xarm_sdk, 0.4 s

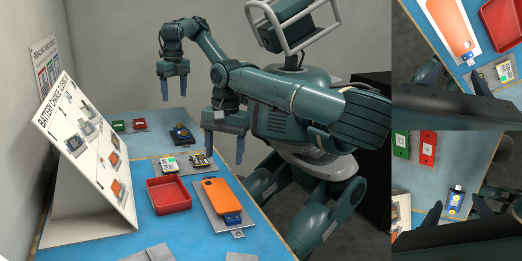R 297 -267 140, 0 -1 -100, -97 -22 1, 70. L 347 105 81, 1 0 -100, 53 -85 0, 70. Base. Camera 755 670 442, -46 -80 -39, -86 50 -1
right.set_servo_cartesian([297.2, -266.5, 140.3, 179.7, -0.7, -77.0])
right.set_gripper_position(543)
left.set_servo_cartesian([346.7, 105.0, 80.8, 179.7, -0.5, 31.9])
left.set_gripper_position(541)
base.move(0.0, 0.0, 0.0)

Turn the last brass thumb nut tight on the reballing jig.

finish()
